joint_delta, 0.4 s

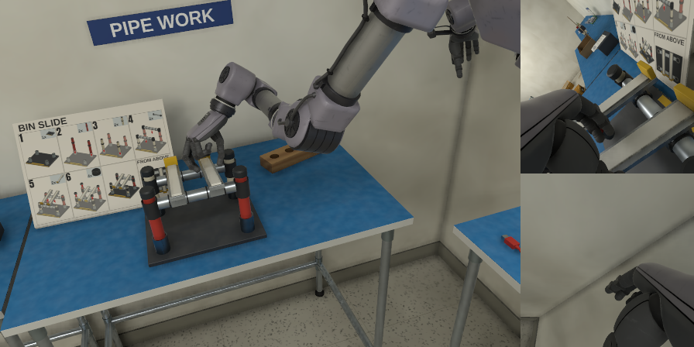R joints 26 0 90 153 85 -158, 607 -246 1098, -6 -19 -98, 86 -50 4, 96, tips 15 -12 123, 26 105 124, 5 106 125, -16 106 122, -40 102 103. L joints 17 23 71 -16 -98 80, 424 562 1023, -22 -1 -98, 7 -100 0, 45, tips 15 -17 124, 23 -77 126, 5 -76 125, -11 -40 67, -27 -38 60. Torso joints 680. Base. Camera -523 570 1558, 84 -12 -53, -20 -98 -9

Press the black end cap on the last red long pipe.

L491495481499526513487t500495500i499509500m500506500r500500500l500500500 B500500500
